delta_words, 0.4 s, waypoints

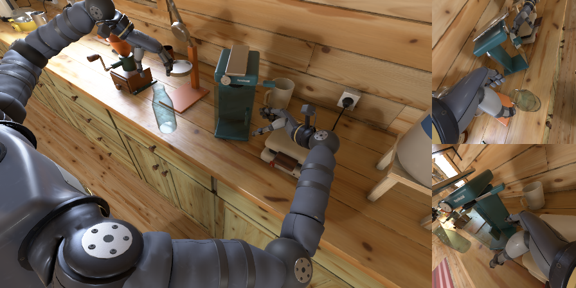R 144 481 525, -86 42 30, 33 0 94, 96, tips 15 -12 123, 21 106 124, 4 106 125, -13 107 122, -28 104 102. L -209 373 657, 0 100 0, -99 0 -14, 70, tips 15 -5 125, 21 -89 126, 4 -90 125, -12 -90 122, -27 -91 108. Camera 630, 0 75 66, 100 0 0

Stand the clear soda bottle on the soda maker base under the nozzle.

R left 32 down 11 away 8 tipaway 0 L right 1 down 44 near 2 tipaway 0 open 1t500500500i500500500m500500500r500500500
